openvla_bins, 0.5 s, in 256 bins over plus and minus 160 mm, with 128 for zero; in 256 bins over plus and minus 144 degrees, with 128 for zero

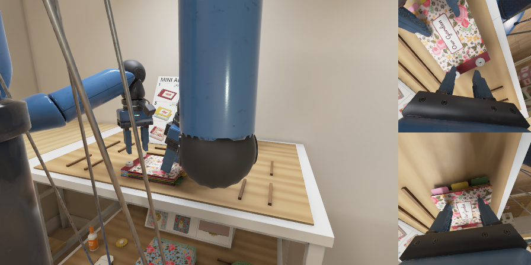R -80 88 661, -34 87 37, -31 27 -91, 60. L -192 47 698, -1 96 28, -85 14 -51, 40. Base. Camera 316, 1 -96 -28

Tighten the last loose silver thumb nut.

128 128 128 128 128 128 162 131 124 138 128 87 116 108 128 128 128
